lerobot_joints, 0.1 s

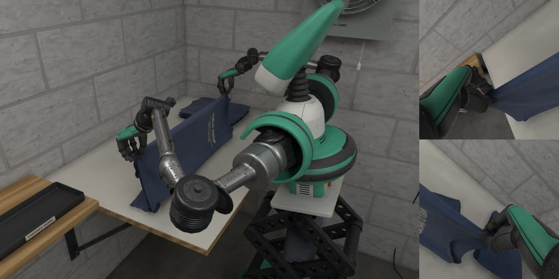R joints 46 99 -26 121 85 -58 26, 481 -366 1023, 8 1 -100, 99 8 8, 0, tips 15 38 124, 22 52 126, 5 51 125, -12 47 121, -28 85 110. L joints 81 78 -54 124 72 -78 46, 486 275 1019, 1 -4 -100, -100 0 -1, 0, tips 15 -36 125, 21 -51 126, 6 -51 125, -13 -47 122, -28 -48 109. Torso joints 211. Base. Camera -142 978 1563, 41 -78 -47, -88 -47 1
{"right_j1.pos": 46.5, "right_j2.pos": 99.1, "right_j3.pos": -25.9, "right_j4.pos": 120.7, "right_j5.pos": 85.2, "right_j6.pos": -57.5, "right_j7.pos": 25.9, "right_grip.pos": 0, "right_thumb_x.pos": 15.4, "right_thumb_y.pos": 37.6, "right_thumb_z.pos": 123.6, "right_index_x.pos": 21.7, "right_index_y.pos": 51.6, "right_index_z.pos": 126.1, "right_middle_x.pos": 4.5, "right_middle_y.pos": 50.7, "right_middle_z.pos": 124.9, "right_ring_x.pos": -12.1, "right_ring_y.pos": 47.1, "right_ring_z.pos": 121.5, "right_little_x.pos": -27.5, "right_little_y.pos": 85.4, "right_little_z.pos": 109.8, "left_j1.pos": 80.7, "left_j2.pos": 78.4, "left_j3.pos": -54.1, "left_j4.pos": 124.4, "left_j5.pos": 71.9, "left_j6.pos": -78.3, "left_j7.pos": 45.7, "left_grip.pos": 0, "left_thumb_x.pos": 15.5, "left_thumb_y.pos": -35.7, "left_thumb_z.pos": 124.6, "left_index_x.pos": 21.4, "left_index_y.pos": -51.2, "left_index_z.pos": 125.9, "left_middle_x.pos": 6.3, "left_middle_y.pos": -50.7, "left_middle_z.pos": 125.2, "left_ring_x.pos": -12.7, "left_ring_y.pos": -47.0, "left_ring_z.pos": 121.8, "left_little_x.pos": -27.6, "left_little_y.pos": -48.4, "left_little_z.pos": 109.5, "t1.pos": 210.7, "forward.pos": 0.0, "left.pos": 0.0, "turn_left.pos": 0.0}

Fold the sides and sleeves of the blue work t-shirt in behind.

{"right_j1.pos": 44.4, "right_j2.pos": 92.7, "right_j3.pos": -24.6, "right_j4.pos": 118.1, "right_j5.pos": 79.6, "right_j6.pos": -59.7, "right_j7.pos": 26.1, "right_grip.pos": 0, "right_thumb_x.pos": 20.3, "right_thumb_y.pos": 75.6, "right_thumb_z.pos": 101.9, "right_index_x.pos": 18.5, "right_index_y.pos": 25.7, "right_index_z.pos": 112.5, "right_middle_x.pos": 5.0, "right_middle_y.pos": 39.9, "right_middle_z.pos": 119.0, "right_ring_x.pos": -12.1, "right_ring_y.pos": 47.6, "right_ring_z.pos": 121.5, "right_little_x.pos": -27.5, "right_little_y.pos": 85.5, "right_little_z.pos": 109.8, "left_j1.pos": 82.3, "left_j2.pos": 77.2, "left_j3.pos": -59.1, "left_j4.pos": 122.5, "left_j5.pos": 69.3, "left_j6.pos": -75.3, "left_j7.pos": 45.8, "left_grip.pos": 0, "left_thumb_x.pos": 20.8, "left_thumb_y.pos": -78.4, "left_thumb_z.pos": 100.4, "left_index_x.pos": 17.9, "left_index_y.pos": -25.9, "left_index_z.pos": 112.6, "left_middle_x.pos": 4.9, "left_middle_y.pos": -39.4, "left_middle_z.pos": 118.5, "left_ring_x.pos": -12.7, "left_ring_y.pos": -46.8, "left_ring_z.pos": 121.8, "left_little_x.pos": -27.5, "left_little_y.pos": -48.4, "left_little_z.pos": 109.4, "t1.pos": 211.6, "forward.pos": 0.1, "left.pos": -0.1, "turn_left.pos": 0.0}
